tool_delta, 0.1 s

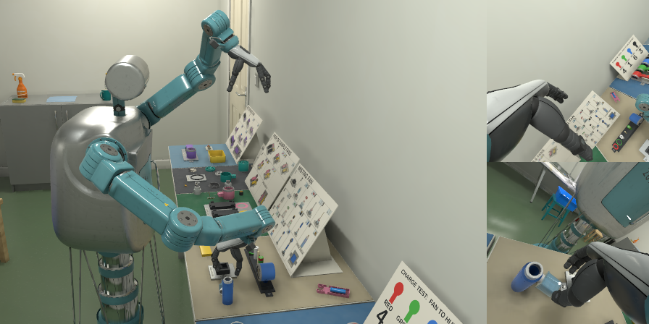R -35 841 1322, 0 100 0, -92 0 40, 50, tips 15 14 124, 21 79 125, 4 79 125. L 21 284 1501, 0 100 0, -100 0 0, 96, tips 15 12 123, 21 -106 124, 4 -106 125. Base. Camera 920, 1 34 94, 100 -2 0

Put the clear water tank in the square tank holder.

R501500502500500500499t500500500i500500500m500500500
